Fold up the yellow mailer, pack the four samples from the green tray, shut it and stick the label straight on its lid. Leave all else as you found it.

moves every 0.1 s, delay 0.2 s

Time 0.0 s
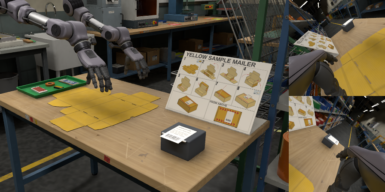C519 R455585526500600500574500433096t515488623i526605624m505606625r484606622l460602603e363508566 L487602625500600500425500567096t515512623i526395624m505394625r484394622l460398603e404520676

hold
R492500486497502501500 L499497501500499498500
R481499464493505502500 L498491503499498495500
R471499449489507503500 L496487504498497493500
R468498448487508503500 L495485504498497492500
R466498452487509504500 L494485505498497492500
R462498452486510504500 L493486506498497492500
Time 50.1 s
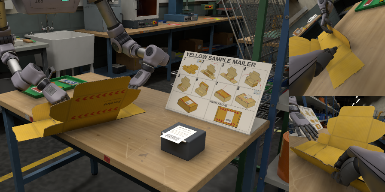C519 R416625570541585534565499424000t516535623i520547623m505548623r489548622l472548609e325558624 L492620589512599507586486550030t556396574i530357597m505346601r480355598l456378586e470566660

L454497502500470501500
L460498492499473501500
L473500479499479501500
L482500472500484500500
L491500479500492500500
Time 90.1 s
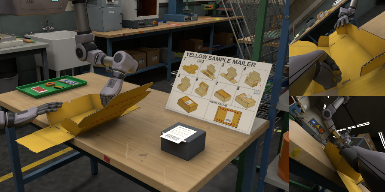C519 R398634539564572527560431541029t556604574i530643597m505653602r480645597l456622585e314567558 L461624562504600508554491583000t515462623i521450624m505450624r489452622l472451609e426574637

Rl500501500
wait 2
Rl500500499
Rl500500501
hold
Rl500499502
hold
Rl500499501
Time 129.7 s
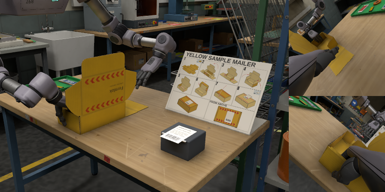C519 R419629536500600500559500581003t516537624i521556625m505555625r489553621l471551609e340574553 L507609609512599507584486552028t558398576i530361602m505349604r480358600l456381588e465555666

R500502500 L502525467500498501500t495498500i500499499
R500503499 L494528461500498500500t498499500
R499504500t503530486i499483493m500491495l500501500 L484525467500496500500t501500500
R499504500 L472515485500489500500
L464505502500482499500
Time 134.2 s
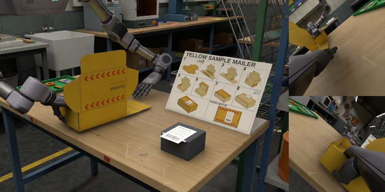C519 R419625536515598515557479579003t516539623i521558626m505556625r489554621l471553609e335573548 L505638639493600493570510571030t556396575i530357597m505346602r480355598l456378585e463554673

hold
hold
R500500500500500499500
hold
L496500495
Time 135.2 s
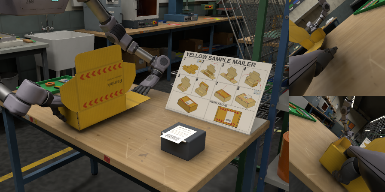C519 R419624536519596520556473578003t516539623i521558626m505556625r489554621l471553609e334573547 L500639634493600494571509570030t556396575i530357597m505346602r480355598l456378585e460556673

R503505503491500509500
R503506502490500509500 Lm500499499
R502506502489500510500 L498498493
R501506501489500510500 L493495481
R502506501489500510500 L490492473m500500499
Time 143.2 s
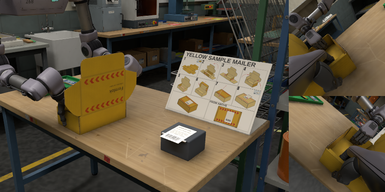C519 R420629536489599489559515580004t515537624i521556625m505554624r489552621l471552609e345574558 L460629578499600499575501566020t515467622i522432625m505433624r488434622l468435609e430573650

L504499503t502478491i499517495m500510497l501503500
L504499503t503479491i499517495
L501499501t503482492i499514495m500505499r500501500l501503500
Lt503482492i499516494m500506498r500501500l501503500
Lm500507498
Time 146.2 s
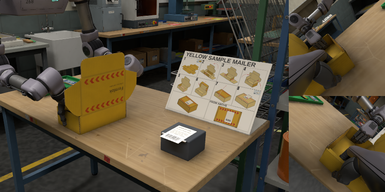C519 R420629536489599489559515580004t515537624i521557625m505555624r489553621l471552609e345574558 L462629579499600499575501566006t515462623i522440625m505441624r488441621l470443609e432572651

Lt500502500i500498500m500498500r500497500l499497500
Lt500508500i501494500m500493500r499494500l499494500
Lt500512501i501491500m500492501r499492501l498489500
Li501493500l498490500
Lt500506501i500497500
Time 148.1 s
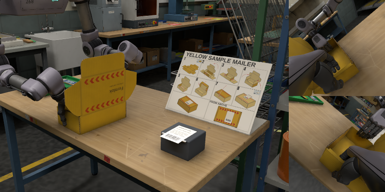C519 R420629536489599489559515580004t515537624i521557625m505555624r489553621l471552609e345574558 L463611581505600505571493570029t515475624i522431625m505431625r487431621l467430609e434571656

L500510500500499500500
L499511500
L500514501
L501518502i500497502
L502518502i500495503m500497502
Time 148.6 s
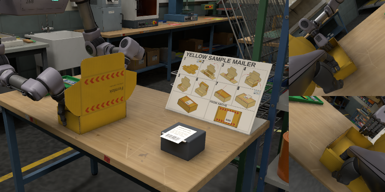C519 R420629536489599489559515580004t515537624i521557625m505555624r489553621l471552609e345574558 L464611582505600505570493571026t515475624i522434624m505433624r487431621l467430609e434571656

L502517503502500498500i501493504m500495503
Li501492504
Li501490504m500493504
Li501489504m500492504
Li501487504m500491504
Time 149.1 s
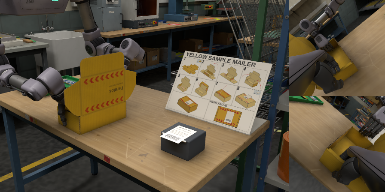C519 R420629536489599489559515580004t515537624i521557625m505555624r489553621l471552609e345574558 L464611582503600504570495571024t515475624i522437624m505435624r487431621l467430609e435571656

R499500500 L502517504i501486504m500490504
Li501485504m500490504
Li501485504m500489504
Li501484503
Li501484503m500489504
R499500500500500500500 Li501483502m500489503
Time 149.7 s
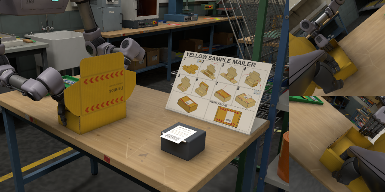C519 R420629536489599489559515580004t515537624i521557625m505555624r489553621l471552609e345574557 L464611582503600504570495571026t515475624i522435625m505433625r487431621l467430609e435571656

hold
Li502483502
Li502483503m500490504
Rt501519492i499492497m500496499r500499500 L500511502
Rt500502500i500499500m500499500r500499500 L500496502i502482503m500490504
Rt500499500i500501500m500501500r500501500l500501500 L497484503
L492475505i500501500m500498501
Rt500500499i500501500m500501500r500502500l500502500 L491473509i499512499m500507498
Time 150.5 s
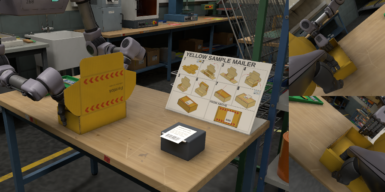C519 R420629536489599490559515580005t515536624i521557625m505555624r489553621l471552609e344574557 L465610583504600505570493571036t515475624i523421627m505426627r487431621l467430609e436571657

Ri500501500m500502500r500502500l500502500 L490473511i499514498m500509497
R500497500501502499500t500497500i500505500m500505500r500505500l499505500 L485480506500498501500t500511500i500499498m500496497r499489500l498490500
R500488499504505496500t500492500i501509499m500509500r499508500l498512501 L474493495498493502500t500515501i501490499m500489499r499488500l497486500
R498482498506508493500t500489500i501511500m500510501r499508500 L464503486496490503500t500517501i501485500m500485500r499484500l497485500
R498479498507510492500t500493500i501507500m500508501r499510500 L460506483496489503500t500511500m500491500
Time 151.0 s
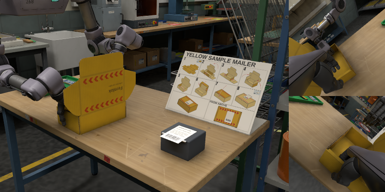C519 R420628536490599490560514579011t515533624i522560625m505558624r488556621l470555609e344574557 L460597587505600506569492572033t515476624i523428626m505428626r487429621l467428610e436569662

R499475500506509494500r499508501l499506500 L462506484496489503500
R498467502l499505500 L462505484496489503500l500499500
R496462504i500499500 L469504487496491503500
R496462504500500500500 L485503494498495502500
R493465497500502499500 L497501499
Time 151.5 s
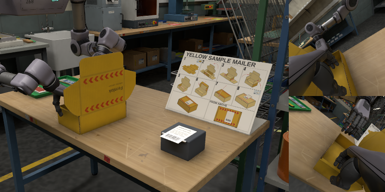C519 R419615537500600500571500571030t515524624i522570625m505569625r487569622l467568610e336573554 L439599579500600500554501584065t515493624i524413626m505414626r486413621l464413609e411571659

R485476481500505499500
R475485468501508500500
R473488463501509500500
R474488464501509500500
R474488465501509499500
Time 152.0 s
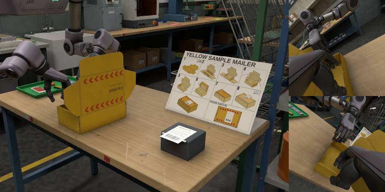C519 R412599531501600500575499566029t515524624i522569625m505569625r487569622l467570610e327571543 L435599577498600498550503587065t515493624i524413626m505413626r486413621l464413609e405571658

R472488464500509499500
R472488463500509500500
R479491471500507500500
R489496484500504499500
hold
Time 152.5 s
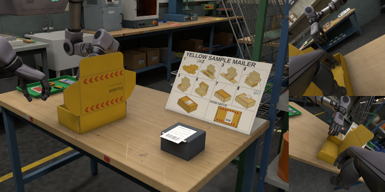C519 R398592512502600501585498553029t515524624i522569625m505569625r487569622l467570610e303552517 L435599577498600498550503587065t515493624i524413626m505413626r486413621l464413609e405571658

hold
hold
hold
hold
R499500500
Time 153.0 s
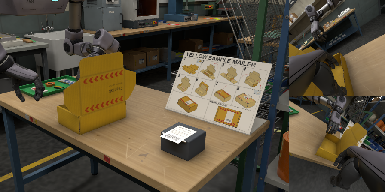C519 R395591508503600501587497550029t515524624i522569625m505569625r487569622l467570610e298546512 L435599577498600498550503587065t515493624i524413626m505413626r486413621l464413609e405571658

hold
R499501499
hold
hold
hold
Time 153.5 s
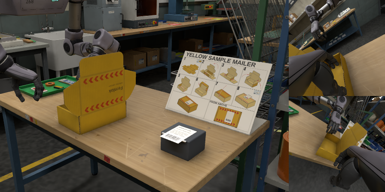C519 R395591508503600501587497550029t515524624i522569625m505569625r487569622l467570610e298545512 L435600577498600498550503587065t515493624i524413626m505413626r486413621l464413609e405571658

B496501501
B489503503
B480505506
B471507508
B463510510
B456512512
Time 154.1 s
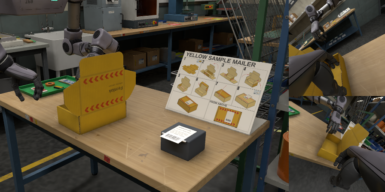C519 R393591513503600501586497551029t515524624i522569625m505569625r487569622l467570610e295545517 L432599582498600498549503587065t515493624i524413626m505413626r486413621l464413609e399571665

B449513515
B443514516
B440515517
B436516518
B433516519
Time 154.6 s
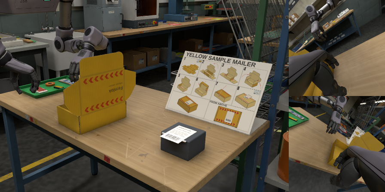C519 R382591533502600502584497555029t515524624i522569625m505569625r487569622l467570610e286545532 L419600604498600498545503589065t515493624i524413626m505413626r486413621l464413609e384571684

B433516519
B431517520
B433517519
R500500501 B435516518
B437515518
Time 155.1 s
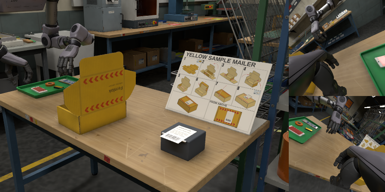C519 R365591563502600502580497560029t515524624i522569625m505569625r487569622l467570610e268545555 L396600637498600497538503592065t515493624i524413626m505413626r486413621l464413609e356571713

B442514517
B447514515
B453512513
B461510511
B468508509
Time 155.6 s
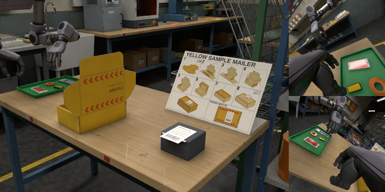C519 R347591590502600502576497565029t515524624i522569625m505569625r487569622l467570610e251545575 L373600665498600497532503595065t515493624i524413626m505413626r486413621l464413609e328571739

B476506507
B485504504
hold
hold
hold
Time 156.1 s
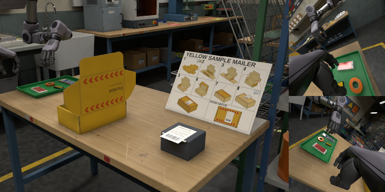C519 R338591602502600502574497568029t515524624i522569625m505569625r487569622l467570610e243545584 L362600678498600497529503596065t515493624i524413626m505413626r486413621l464413609e315571750

hold
hold
hold
hold
L498520502
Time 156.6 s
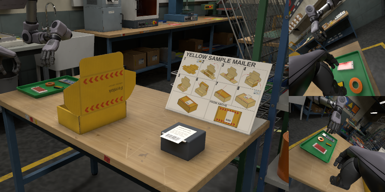C519 R338591602502600502574497568029t515524624i522569625m505569625r487569622l467570610e243545584 L362600678498600497529503596065t515493624i524413626m505413626r486413621l464413609e315571750

L495539505
L493547506
L494544506500499499500
L497527503
hold
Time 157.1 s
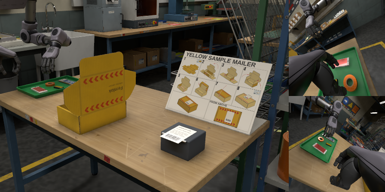C519 R338591602502600502574497568029t515524624i522569625m505569625r487569622l467570610e243545584 L360615680498600497529503596065t515493624i524413626m505413626r486413621l464413609e310569753

hold
L500500500
R501501503t500498500i500503500m500503500r500503500l500502500 L500503500
R509504521500501500500t500494500i501506500m500506500r499506500l499506500 L500516501
R517507541500503500500t500491500i501509500m500509500r499509500l498509500 L500527502
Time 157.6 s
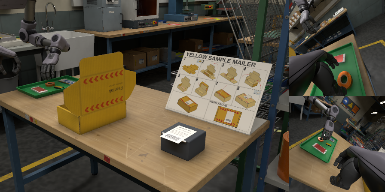C519 R338591602502600502574497568029t515524624i522569625m505569625r487569622l467570610e243546585 L360620680499600497529503596065t515493624i524413626m505413626r486413621l464413609e309569753

R521509552500503500500t500490500i501510500m500510500r499510500l498509500 L501526504
R521509552500503500500l499507500 L500518502t500498500m500502500r500502500l500502500
R522509550500503500500 L500509500t500494500i500503500m500505500r500505500l501505500
R521509550500503500500 Lt500491500i499507500m500509500r501509500l502508500
R520509550500503500500 Lt500487501i499510500m500510500r501510500l502509500
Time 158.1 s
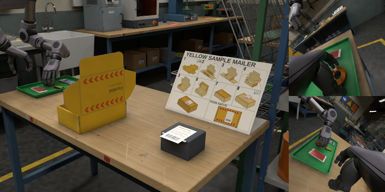C519 R347596624502600501577497564052t515513624i524580625m505581625r486581622l465581610e255568618 L360630681499600497529503596065t515494624i524413626m505414626r486414621l464414610e309569752

R519507546500503500500 Lt500487500i499510499m500511499r501510500l502510500
R512504529 Lt500488500i500505500m500505500r500505500l501504500
R504501510 Lt500494500i500505500m500501500r500504500l501503500
Lt500498500i500503500m500502500r500504500l501504500
Lt501488499i499507499m500505499
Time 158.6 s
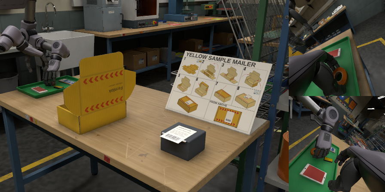C519 R357600645502600501579498561053t515513624i524581625m505581625r486582622l465582610e265571650 L360630682500600499529501596049t515488625i523424625m505425625r487427622l466426610e309569752

Lt501478497i499509498m500506498
L499501500t502476496i499509498
L499496499t502475496i499511498m500507498r500502500l500501500
L499486499t502476496i499513497m500509498r500504500l501503500
L500468500m500510498
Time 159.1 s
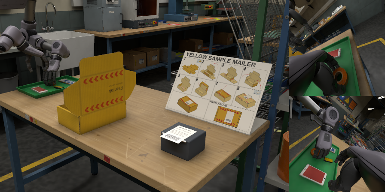C519 R356600645502600501579498561053t515513624i524581625m505581625r486582622l465582610e265571651 L360630681499600498529502596047t514488624i523426625m505426625r487430621l467430610e309569752

L500457500
L500470500
L500489500
R500500500
hold
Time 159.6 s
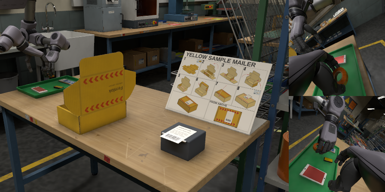C519 R356599645502600501579498561053t515513624i524581625m505581625r486582622l465582610e265571651 L360616681500600497529503596046t514487624i523426625m505426626r488434621l468433610e309568754

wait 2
B501501501
B502508508
B504522520
B506538534
B508549544
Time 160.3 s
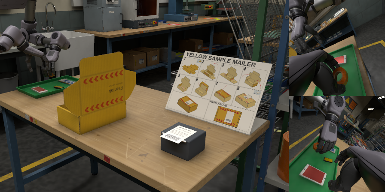C519 R357599645502600501579498561053t515513624i524581625m505581625r486582622l465582610e267571651 L360616682499600497528503596046t514487624i523426625m505426626r488434621l468433610e310568755

B509555549
B509555549
B509550545
B507539536
B504524522
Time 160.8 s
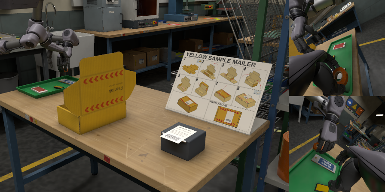C519 R378599676502600501568498573053t515513624i524581625m505581625r486582622l465582610e287571667 L375616713500600497513503599046t514487624i523426625m505426626r488434621l468433610e314568777

hold
hold
Lt503477496
hold
hold
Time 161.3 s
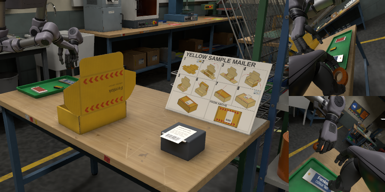C519 R385599692502600501563498578053t515513624i524581625m505581625r486582622l465582610e296571676 L380616728500600497505503600046t514487624i523426625m505426626r488434621l468433610e314568787

hold
hold
R500520500
R500539500
R499548499
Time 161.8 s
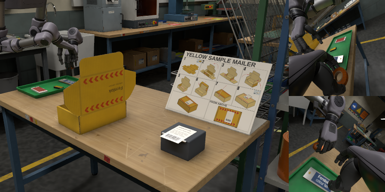C519 R385599691502600502563498578053t515513624i524581625m505581625r486582622l465582610e295571676 L380616727500600497506503600046t515487624i523426625m505426626r488434621l468433610e314568787

R500544499500501500500
R500528499
hold
hold
R500500500
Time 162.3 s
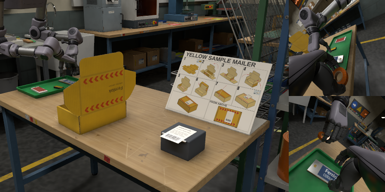C519 R385620691501600502564498577053t515513624i524581625m505581625r486582622l465582610e293571675 L380616727500600497506503600046t515487624i523426625m505426626r488434621l468433610e314568787

R500503500 L502498500501501500500
R501516499500499500500 L510491500503505500500
R502528498 L520483499505510500500
R503526498 L526478499507513499500
R502517499t500503500i500498500m500498500r500498500l500499500 L526477499508513499500
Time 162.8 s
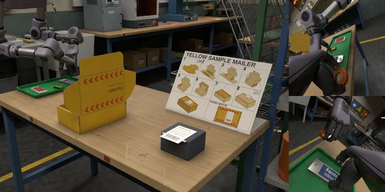C519 R385623691501600502563498577053t515513624i524581625m505581625r486582622l465582610e293571674 L381614727500600499509501600046t515487624i523426625m505426626r488434621l468433610e317569786

R500508499t500506500i499495500m500495500r500495500l501496500 L525478499508513500500
R499503500t500509500i499492500m500491500r501491500l501493500 L523480500507512500500
Rt500512500i499490500m500490500r501490500l502491500 L515487500504507500500
Ri499489500m500489500r501489500l502490500
Rt499500500i500501500m500499500r500495500 L499500501
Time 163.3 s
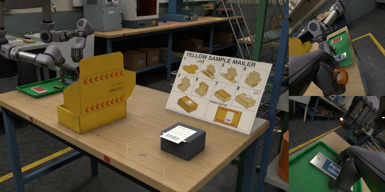C519 R386630690501600501563498578045t516515624i523575625m505575625r487575622l466577610e294571673 L396602727503599512533487594046t515487624i523426625m505426626r488434621l468433610e339574775

Rt500509499i500498499m500500499r500498499l501497500
R499503500t501519497i500495498m500499498r500497499
Rt502525495i499490498m500496498
Rt502523495r500497499
R500501501t502524495i499489498m500494499l500498500
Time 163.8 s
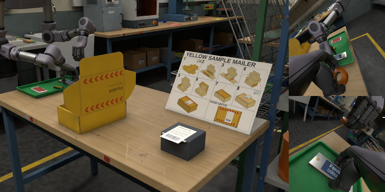C519 R386630690501600501563498578042t515516624i523572625m505573625r487571622l467569610e295571673 L396602727503599513533487593046t515487624i523426625m505426626r488434621l468433610e339574775

R500496501m500493499
R500486501
R500468501m500493498
R503456498
R516463484501506500500
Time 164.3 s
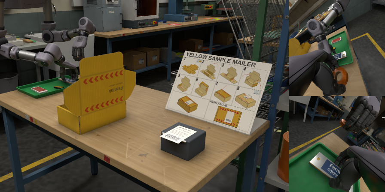C519 R386624690501600502563498578040t516518624i523573625m505572626r487572622l468567610e294571674 L396602727503599513533487593046t515487624i523426625m505426626r488434621l468433610e339574775

R530476469500514500500
R538483461500517500500
R539484462500517500500
R538484463500517500500
R538484463500517500500
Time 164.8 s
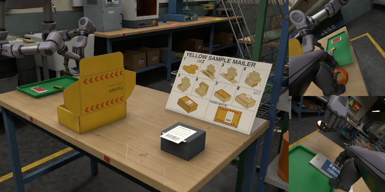C519 R400610675502600502579498562040t516518624i523572625m505572625r487572622l468567610e304573659 L396602727503599513533487593046t515487624i523426625m505426626r488434621l468433610e339574775

R539484462500517500500
R538484462499517499500
R538484462499518499500
R537485463499517500500
R538484463499517500500
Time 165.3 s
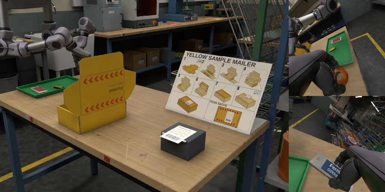C519 R419602657502600501593497537040t516518624i523572625m505572625r487572622l468567610e317572645 L396602727503599513533487593046t515487624i523426625m505426626r488434621l468433610e339574775

R538484463500517499500
R538484462500517499500
R536485464499516500500
R523490478499510500500
hold
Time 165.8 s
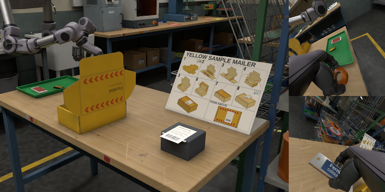C519 R439594636502600501600497506040t516518624i523572625m505572625r487572622l468567610e334566635 L396602727503599513533487593046t515487624i523426625m505426626r488434621l468433610e339574775

L499500501
hold
B501500499
B506501494
B515503483
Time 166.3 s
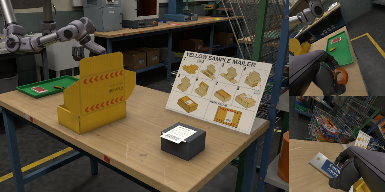C519 R443592633503600500600497500040t516518624i523572625m505572625r487572622l468567610e339564633 L396602728503599513533487593046t515487624i523426625m505426626r488434621l468433610e339574775

B527506471
B538508459
Lm500511497 B547510449
B555511441
B561511434
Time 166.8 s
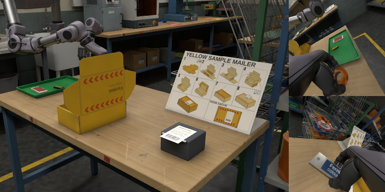C519 R447592618503600500599497488040t516518624i523572625m505572625r487572622l468567610e345564630 L412602718504599513544487589046t515487624i523426625m505426626r488434621l468433610e361574772

B565511430
B566512428
R500500499 B566512429
B563511432
B557510438
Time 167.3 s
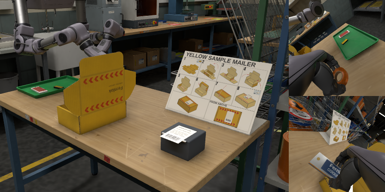C519 R451592588503600500594497466040t516518624i523572625m505572625r487572622l468567610e353564624 L440602693507599511563487576046t515487624i523426625m505426626r488434621l468433610e398574759

B551510444
B542509454
B532507465
B522505476
B510502489
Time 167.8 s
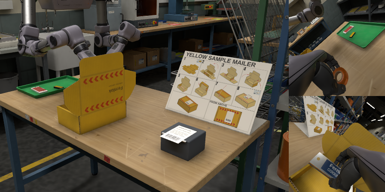C519 R449592560503600499585497447040t516518624i523572625m505572625r487572622l468567610e361564615 L460602665509599510578487562046t515487624i523426625m505426626r488434621l468433610e434574737

hold
hold
hold
hold
hold
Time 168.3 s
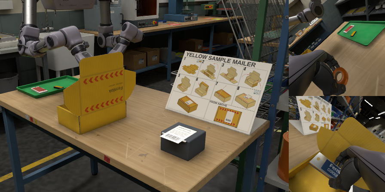C519 R447592556502600499583497445040t516518624i523572625m505572625r487572622l468567610e362564614 L461602661509599509579487559046t515487624i523426625m505426626r488434621l468433610e441574732

hold
R496515499500501500500
R492530498
R489538498500502500500
R490538497
